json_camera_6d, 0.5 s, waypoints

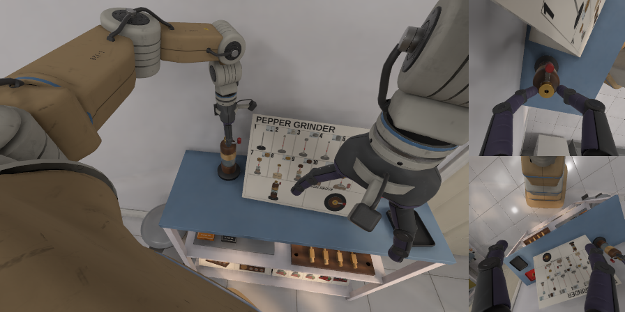R 155 88 317, 0 65 76, -75 -50 43, 126, tips 0 -74 146, 0 74 147. L -22 -60 733, 0 66 76, 13 75 -65, 31, tips 0 24 146, 0 -23 146. Base. Head 41 49. Camera 704, 0 -65 -76
{"right": {"position": [0.155, 0.088, 0.317], "rotation": [-0.658, 0.570, -0.492, -0.753, -0.497, 0.431], "gripper": 0.126, "thumb": [0.000, -0.074, 0.146], "index": [0.000, 0.074, 0.147]}, "left": {"position": [-0.022, -0.060, 0.733], "rotation": [0.991, -0.103, 0.085, 0.134, 0.748, -0.650], "gripper": 0.031, "thumb": [0.000, 0.024, 0.146], "index": [0.000, -0.023, 0.146]}, "base": [0.000, 0.000, 0.000], "head": [0.718, 0.856]}

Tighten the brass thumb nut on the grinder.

{"right": {"position": [0.156, 0.089, 0.317], "rotation": [-0.658, 0.571, -0.491, -0.753, -0.498, 0.430], "gripper": 0.126, "thumb": [0.000, -0.074, 0.146], "index": [0.000, 0.074, 0.147]}, "left": {"position": [-0.022, -0.060, 0.733], "rotation": [0.997, -0.056, 0.044, 0.071, 0.756, -0.650], "gripper": 0.020, "thumb": [0.000, 0.017, 0.146], "index": [0.000, -0.018, 0.146]}, "base": [0.000, 0.000, 0.000], "head": [0.718, 0.856]}
